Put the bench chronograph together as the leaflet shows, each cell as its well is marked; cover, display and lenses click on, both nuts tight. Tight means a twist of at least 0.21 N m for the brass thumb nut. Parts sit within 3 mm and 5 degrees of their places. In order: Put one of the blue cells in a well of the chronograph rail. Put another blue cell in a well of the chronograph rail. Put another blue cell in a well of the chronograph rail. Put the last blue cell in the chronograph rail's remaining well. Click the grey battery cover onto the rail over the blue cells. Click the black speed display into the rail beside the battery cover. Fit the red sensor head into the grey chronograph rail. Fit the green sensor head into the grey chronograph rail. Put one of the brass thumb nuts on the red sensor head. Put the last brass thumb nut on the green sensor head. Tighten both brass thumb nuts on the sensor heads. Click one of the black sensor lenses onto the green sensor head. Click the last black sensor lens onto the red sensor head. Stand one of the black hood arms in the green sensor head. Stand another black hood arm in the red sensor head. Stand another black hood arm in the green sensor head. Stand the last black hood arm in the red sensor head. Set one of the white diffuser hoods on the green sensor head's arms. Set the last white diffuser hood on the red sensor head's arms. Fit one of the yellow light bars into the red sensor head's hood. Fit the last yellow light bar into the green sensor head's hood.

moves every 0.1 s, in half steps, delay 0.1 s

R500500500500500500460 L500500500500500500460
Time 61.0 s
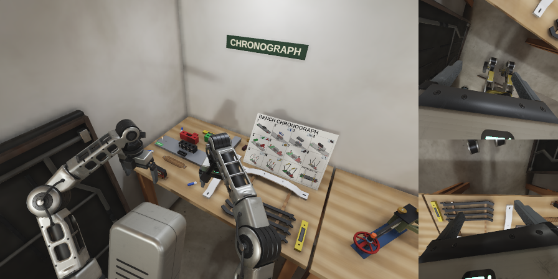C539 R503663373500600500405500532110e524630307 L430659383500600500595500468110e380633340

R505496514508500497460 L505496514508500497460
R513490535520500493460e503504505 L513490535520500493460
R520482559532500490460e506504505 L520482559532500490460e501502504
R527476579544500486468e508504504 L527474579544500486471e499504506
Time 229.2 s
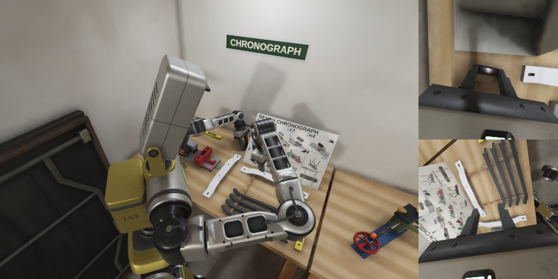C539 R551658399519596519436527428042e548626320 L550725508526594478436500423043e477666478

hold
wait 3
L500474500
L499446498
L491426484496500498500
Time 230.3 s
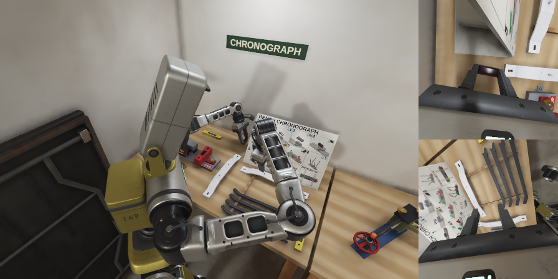C539 R551658399519596519436527428042e548626320 L546707501529591472437496422043e466666483

L408452457481490494500
L413464471488492496500
L421474482494494499500e393432519
L426480486499494498500e398386519
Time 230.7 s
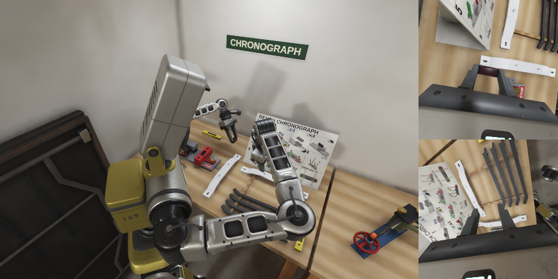C539 R551658399519596519436527428042e548626320 L527696492535586464442490419043e441662489

L434486486e418346509
L441492486503498500500e450332496
L445496488504496502500
L435498495507494503500
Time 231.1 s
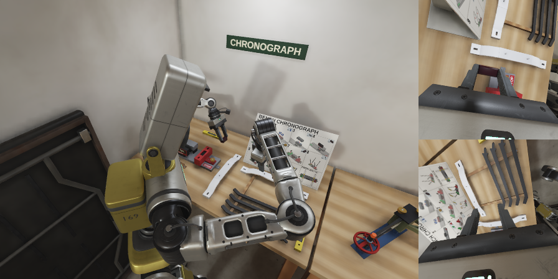C539 R551658399519596519436527428042e548626320 L513693488536586465444490418043e424633491

L415510484512496506500
L403524474516498508500
L406542468517500510500
L425554470517504510500
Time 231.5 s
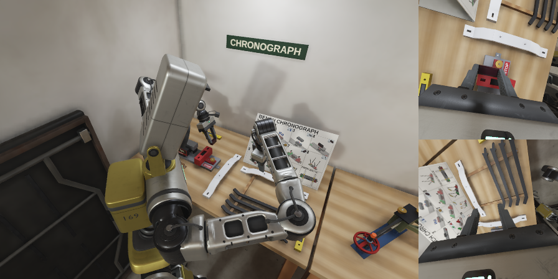C539 R551658399519596519436527428042e548626320 L496695485534590474447496415043e417609483

L454554481510504507500e515480494
L479542491505502504500e518498504
L492522496e511504505
L499506498
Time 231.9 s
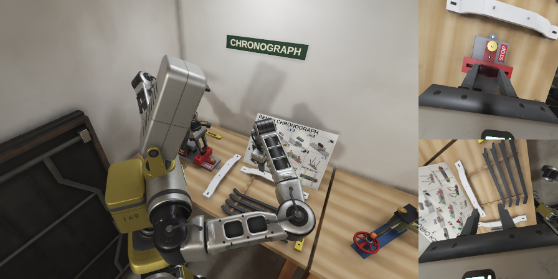C539 R551658399519596519436527428042e548626320 L485706480529594481446500416043e417604481

hold
hold
L498506501
L497510502
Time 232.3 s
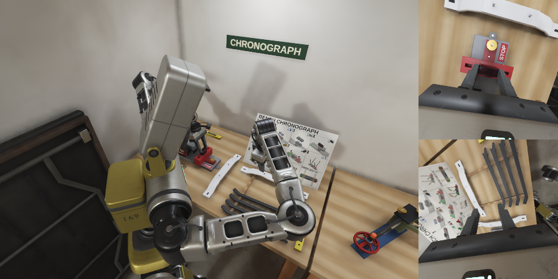C539 R551658399519596519436527428042e548626320 L484707480529594481446500416043e418604481

L500512500
L503512498
L503514498
L500516500
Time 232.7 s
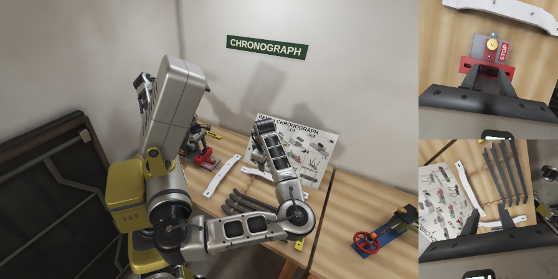C539 R551658399519596519436527428042e548626320 L484709480529594481446500416043e419606482

L500510500500500500500
hold
hold
L502512499
L503520498
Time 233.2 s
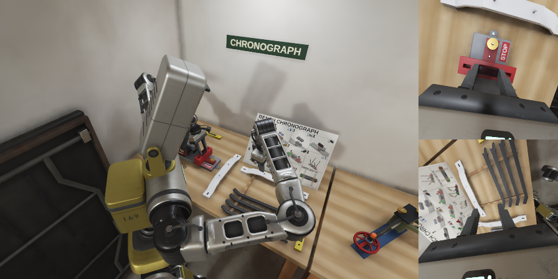C539 R551658399519596519436527428042e548626320 L484711480529594481446500416043e419607483

L504530499
L506536498
L506536498
L506532498
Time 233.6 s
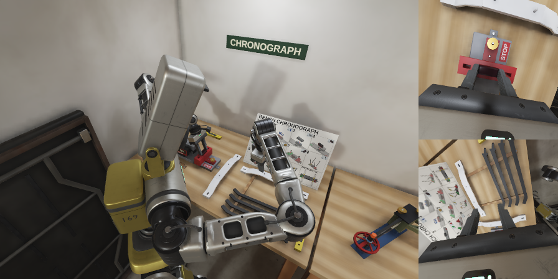C539 R550658398520596519436527428042e548626320 L484711480529594482446501416043e420607483

L502518499
L500504500
L500500500
L500496500
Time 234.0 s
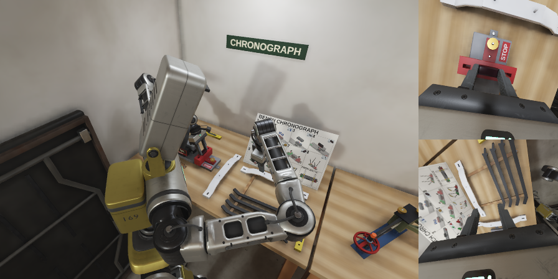C539 R551659399519596519436527428042e548627320 L484711480529594482446501416043e419607483

hold
hold
hold
R507508473499496506485 L500496500498500501510
R515522445498494511500 L500492500498500501509
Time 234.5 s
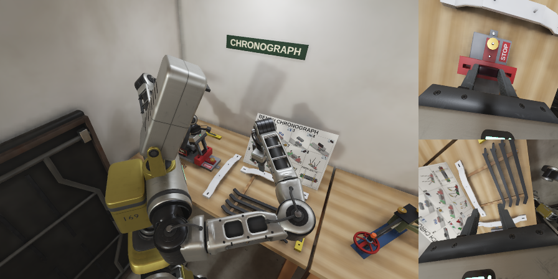C539 R551658399519596519436527428042e548626320 L484711480529594482446501416043e419607483

R521550426498490518500 L498474501
R520576422499486523500 L496460501
R518596428497486524500 L494454502
R511606440497486524500 L496460501
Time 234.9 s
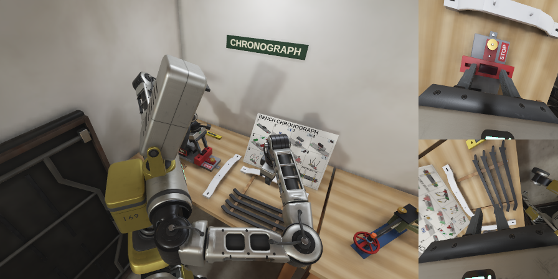C539 R555668385506598519439518423027e548635305 L484706480529594481446500416052e417604481

R510612451500486524500 L497476502e495484489
R509616457500486524500
R505616462500486524500
R502610469499486523500
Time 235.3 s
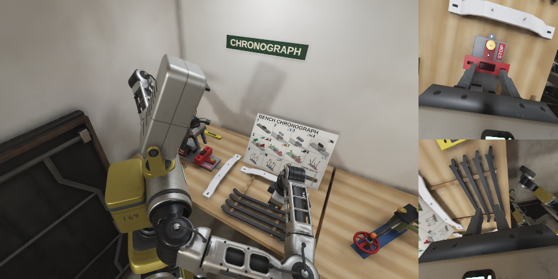C539 R557692373486597518445507417027e546648295 L483700481529594481446500416052e415601478

R503588476500488517500
R501564484501492512500
R500534493502496506500
hold
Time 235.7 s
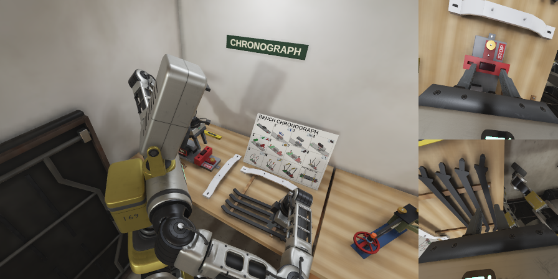C539 R558712368471594516452500412027e543658293 L483700481529594481446500416052e415601478

hold
hold
hold
hold
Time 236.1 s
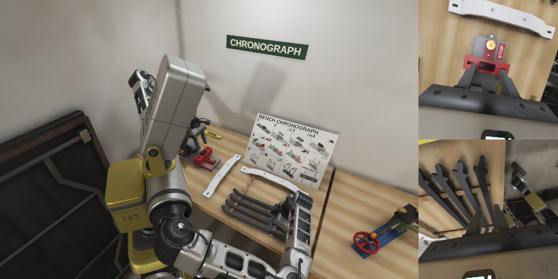C539 R558713367470594516453500412027e543658293 L483700481529594481446500416052e415601478

R501498502
hold
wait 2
R495518503
R489536505
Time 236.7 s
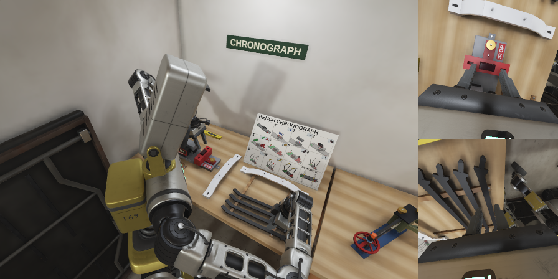C539 R558713368470594516453500412027e543658294 L483700481529594481446500416052e415601478

R487546506
R486546508
R487542506
R489536505
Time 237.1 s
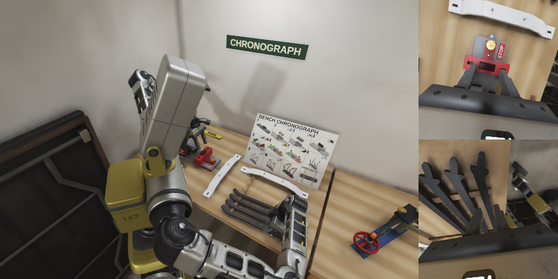C539 R555722369470594516453500412027e542662295 L483700481529594481446500416052e415601478

R493520505
R498508501500500500473
hold
hold
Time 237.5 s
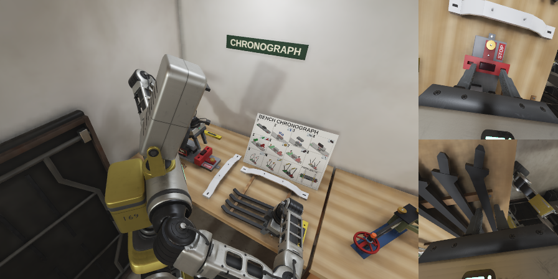C539 R554727370470594516453500412025e541665296 L483700481529594481446500416052e415601478

hold
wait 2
R500472500 L520482483496516498484
R498442501500498497500 L543464464490534497500
R500422510511484487500 L565450446485548493500
